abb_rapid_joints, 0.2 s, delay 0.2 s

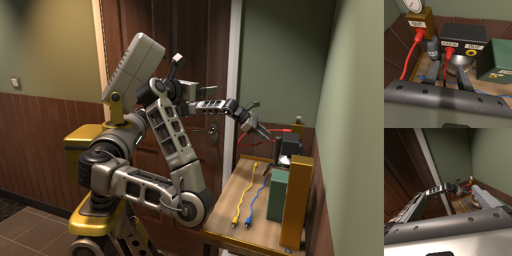R joints 80 22 -11 133 -105 88 38, 324 -46 487, 52 85 -7, 85 -52 -4, 110. L joints 89 52 -77 97 -123 59 28, 627 240 224, 80 -11 -59, -29 -94 -21, 40. Torso joints 413. Base. Camera 347 -840 621, -5 95 -32, 100 5 0
T_ROB_R: MoveAbsJ [80.1,22.3,-10.9,132.6,-105.1,87.5,37.7], vmax, fine, tool0;
T_ROB_R: g_MoveTo 110.0;
T_ROB_L: MoveAbsJ [88.8,52.4,-76.9,97.0,-123.0,59.4,27.5], vmax, fine, tool0;
T_ROB_L: g_MoveTo 39.6;
Set_torso [413.2];
Set_base [0.0,0.0,0.0];

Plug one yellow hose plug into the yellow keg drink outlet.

T_ROB_L: MoveAbsJ [84.7,63.7,-76.0,120.7,-134.4,73.1,52.4], vmax, fine, tool0;
T_ROB_L: g_MoveTo 42.6;
Set_base [-0.1,0.0,0.0];
